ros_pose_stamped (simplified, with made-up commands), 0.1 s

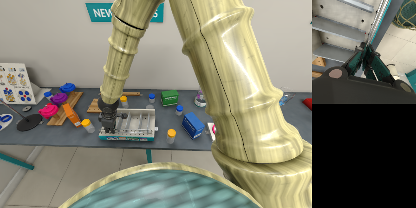R 536 136 89, 7 23 -97, -96 29 0, 4. Base. Camera 127 -21 682, 66 -18 -73, -26 -96 0
pose: {position: {x: 0.5358, y: 0.1360, z: 0.0892}, orientation: {x: -0.591, y: 0.797, z: 0.072, w: 0.099}}
gripper: {position: 0.0035}
base: {forward: 0.0000, left: 0.0000, turn_left: 0.000}

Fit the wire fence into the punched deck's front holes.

pose: {position: {x: 0.5348, y: 0.1355, z: 0.0839}, orientation: {x: -0.591, y: 0.797, z: 0.072, w: 0.099}}
gripper: {position: 0.0000}
base: {forward: 0.0002, left: 0.0000, turn_left: 0.000}
